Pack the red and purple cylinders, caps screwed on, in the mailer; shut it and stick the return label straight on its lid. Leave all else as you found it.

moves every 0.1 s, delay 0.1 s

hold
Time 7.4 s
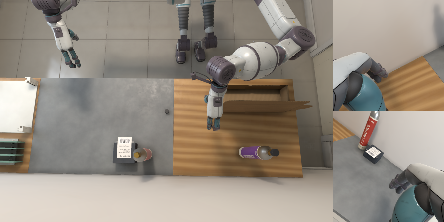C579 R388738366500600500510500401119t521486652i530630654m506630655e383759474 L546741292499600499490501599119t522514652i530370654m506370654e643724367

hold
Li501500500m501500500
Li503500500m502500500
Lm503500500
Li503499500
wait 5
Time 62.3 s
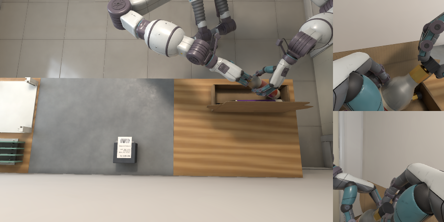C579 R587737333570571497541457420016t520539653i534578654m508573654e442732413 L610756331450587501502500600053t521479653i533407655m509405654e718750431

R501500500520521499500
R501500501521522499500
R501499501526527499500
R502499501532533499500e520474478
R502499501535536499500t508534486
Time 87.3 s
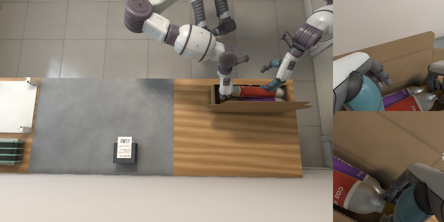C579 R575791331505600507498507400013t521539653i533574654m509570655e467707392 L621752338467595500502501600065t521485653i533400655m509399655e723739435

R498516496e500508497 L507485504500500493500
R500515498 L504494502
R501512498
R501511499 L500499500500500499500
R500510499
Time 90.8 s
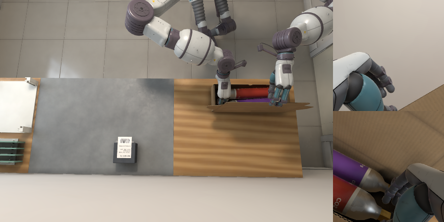C579 R575794329505600507498507400039t521527653i534582655m509590654e467708392 L615730304498579439502561579028t521466653i533418655m509418655e709730424

R492465506t500505500i500501500m500492500
R488461507500500499500t500506500
R483459506499500498500t500505500
R477461502499501496500
R473465494498502492500
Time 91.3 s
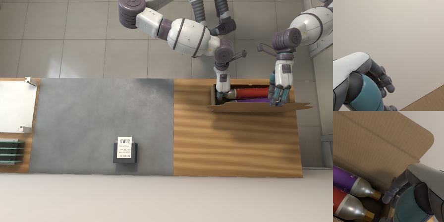C579 R568774332509599505498505400029t522533653i534582655m509582654e457709401 L615730304498579439502561579028t521466653i533418655m509418655e709730424

R471470486496503488500
R470475479495504485500
R470478476495505483500
R471480473495506483500
R471482471494506483500
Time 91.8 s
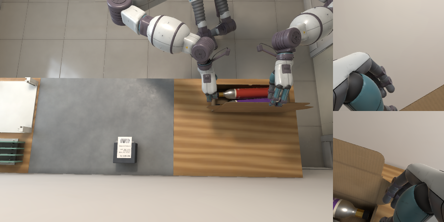C579 R554760320535594496491499400029t522533653i534583655m509582654e442725415 L615730304499579439502561579028t521466653i533418655m509418655e709730424

R474486471494506485500
R477491474495505487500
R484495480497504491500
R489498486498503494500
R495500493
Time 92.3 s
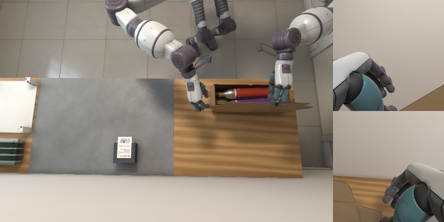C579 R544754308553584486482495402029t522533653i534583655m509582654e438734420 L615730304499579439502561579028t521466653i533418655m509418655e709730424

R498501498
hold
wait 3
R501501500
hold
hold
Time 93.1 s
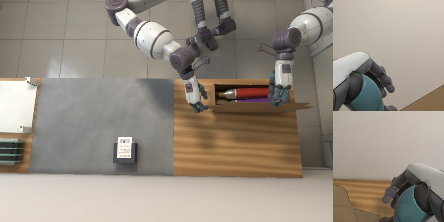C579 R544755307553584486482495402029t522533653i534583655m509582654e438735420 L615730304499579439502561579028t521466653i533418655m509418655e709730424

hold
L500503498t500497500i500504500m500504500
L499508496t500495500i500505500m500506500
L499519496497500500500i500506500
L500527499493500500500t500496500i500506500m500506500
L501529501491500500500t500496500i500506500m500506500e508529504
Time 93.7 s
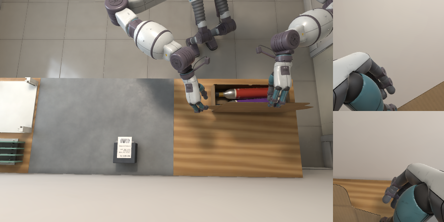C579 R544755307553584486482495402029t522533653i534583655m509582654e438735420 L615735303499577437502563577018t522462653i533424655m509423655e709737423

L501523502491500501500t500496500i500506500m500506500e506525504
L500514503492500501500t500496500i500506500m500506500
L500507503493500500500t500501500i500501499m500506499
L500504502493500500500t500501500i500504499m500501499
L500504501493500500500t501487496i498510496m499506496
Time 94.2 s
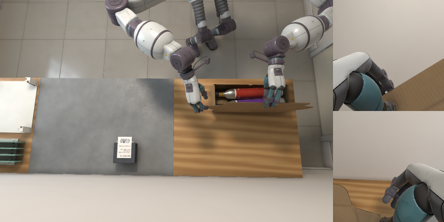C579 R544755307553584486482495402029t522533653i534583655m509582654e438735420 L615742304498567426501574567009t522458653i534428655m509431655e712747425

L500504500493500500500t503473490i497516494m499512493
L500504501493500500500t504464485i496521492m498517491
L500503503492500500500i496520492
L500504506490500500500e502519504
L501506511486500500500e505527508
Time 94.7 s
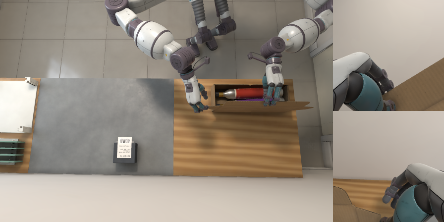C579 R544755307553584486482495402029t522533653i534583655m509582654e438735420 L615743305498558418501582558004t521455652i533430655m508432654e713755427

L501508517482500500500e506536511
L502509520480499500500e505541513
L502510519480499500500e503541513
L501511516484500500500e502534512
L501511513488500500500e502526511
